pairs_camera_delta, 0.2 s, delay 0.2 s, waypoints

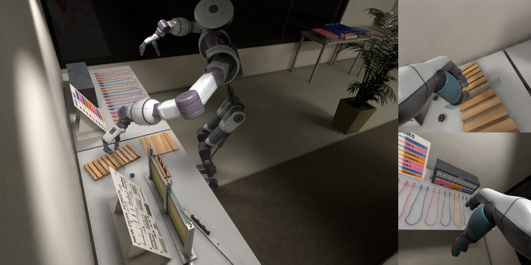R -412 -668 2046, -8 77 63, -100 -3 -9, 119, tips 21 -14 152, 30 130 154, 6 130 154. L -525 101 1474, -8 77 63, 71 -40 58, 12, tips 21 -42 153, 29 -74 154, 6 -74 154. Base. Camera 1150, 8 -77 -63

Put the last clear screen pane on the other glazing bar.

R: position x=+0 y=-1 z=+0 thumb thumb_x=+0 thumb_y=+0 thumb_z=+0 index index_x=+0 index_y=+0 index_z=+0 middle middle_x=+0 middle_y=+0 middle_z=+0 | L: position x=-3 y=+29 z=+24 rotation rx=+0.0 ry=-0.1 rz=+0.1 grip=-1 thumb thumb_x=+0 thumb_y=+1 thumb_z=+0 index index_x=+0 index_y=+0 index_z=+0 middle middle_x=+0 middle_y=+0 middle_z=+0 | base forward=+0 left=+0 turn_left=+0.0
